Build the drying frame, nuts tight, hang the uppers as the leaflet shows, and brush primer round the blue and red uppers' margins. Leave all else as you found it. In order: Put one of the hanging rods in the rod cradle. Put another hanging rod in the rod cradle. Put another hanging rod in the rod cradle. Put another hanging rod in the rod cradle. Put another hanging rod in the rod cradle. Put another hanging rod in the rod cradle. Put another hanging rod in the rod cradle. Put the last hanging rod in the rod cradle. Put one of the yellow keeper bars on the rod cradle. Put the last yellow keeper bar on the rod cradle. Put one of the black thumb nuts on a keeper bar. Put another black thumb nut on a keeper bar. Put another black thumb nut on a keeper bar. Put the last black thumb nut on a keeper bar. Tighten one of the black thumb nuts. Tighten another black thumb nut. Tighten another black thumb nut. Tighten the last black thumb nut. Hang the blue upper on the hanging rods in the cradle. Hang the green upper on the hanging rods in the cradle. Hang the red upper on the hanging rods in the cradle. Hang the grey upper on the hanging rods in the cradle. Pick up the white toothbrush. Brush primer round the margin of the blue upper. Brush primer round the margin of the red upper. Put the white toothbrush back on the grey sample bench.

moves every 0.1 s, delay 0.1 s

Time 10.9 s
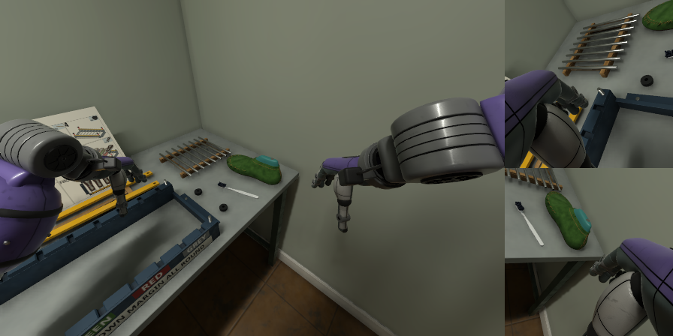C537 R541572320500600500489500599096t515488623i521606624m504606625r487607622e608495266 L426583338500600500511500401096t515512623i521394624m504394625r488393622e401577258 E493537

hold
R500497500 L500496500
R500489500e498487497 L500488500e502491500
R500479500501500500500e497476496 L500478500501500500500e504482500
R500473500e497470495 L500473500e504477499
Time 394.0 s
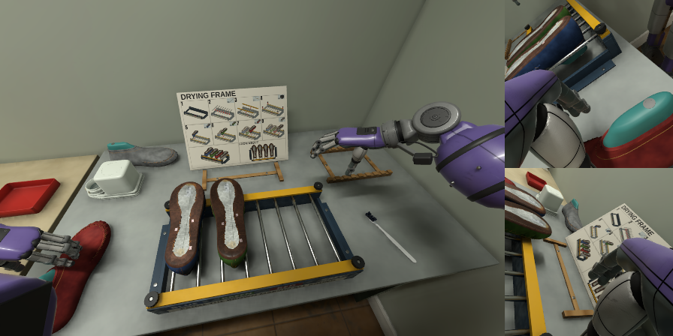C546 R558592347477597511413474542093t515493625i521601625m504601625r487601621e610560264 L383615288500600500401500486093t515509624i521402627m504398625r488398622e379555220 E506546

L500530500
L500528500
L500522500
L500515500
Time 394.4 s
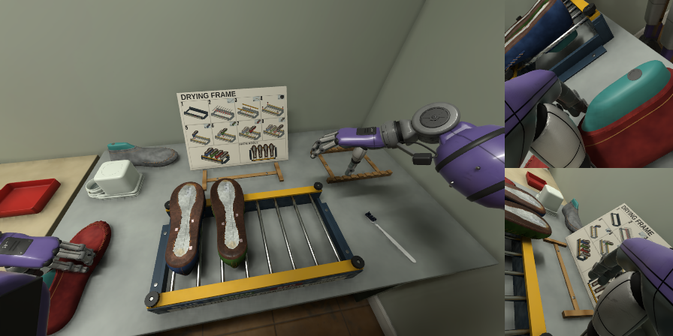C546 R558593347477597511413474542093t515493625i521601625m504601625r487601621e610561264 L383628288500600499401500486093t515509624i521402627m504398625r488398622e379557223 E506546

L500508500
hold
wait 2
Rt500499500i500501500m500501500r500502500 Lt500495500i500498499m500505500r500504500
hold
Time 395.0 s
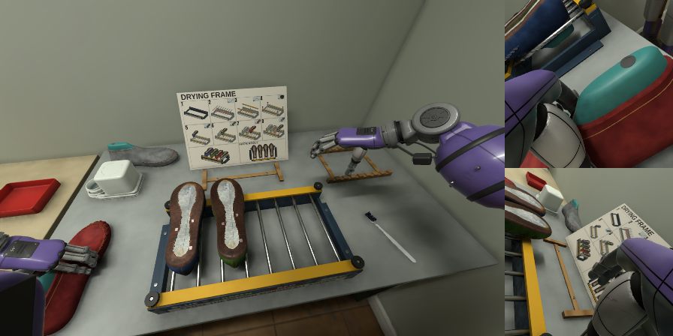C546 R558593347477597511413474542093t515493625i521601625m504601625r487601621e610561264 L383631288500600500401500486093t515509624i521402627m504398625r488398622e380559224 E506546

Lt500495500m500505500r500504500
Lt500496500m500505500r500504500
Lt500495500m500505500r500504500
Lt500495500i501495498m500505500r500504500
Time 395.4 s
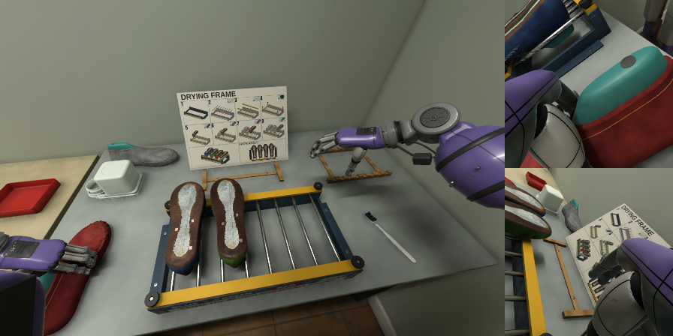C546 R558593347477597511413474542095t515492624i521602625m504602625r487603621e610561264 L383631288500600500401500486083t515502624i520405627m504404625r488403622e380559224 E506546

Lt500495500i501492498m500505500r500504500
Lt500495500m499500500r500504500
Lt500495500i500493498r500499500
Lt500499500m500501500r500499500
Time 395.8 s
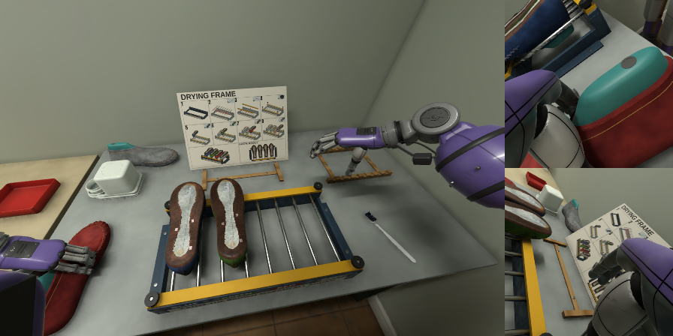C546 R558593347477597511413474542095t515492624i521602625m504602625r487603621e610561264 L383631288500600500401500486078t515497624i521399626m504408625r488406622e380559224 E506546

Lt500484500i499508502m500506500r500502500
Lt501469497i499518504m500511500r500504500
Lt503457492i499524504m500514499r500506500
Lt502460492i500518502m500515498r500507500
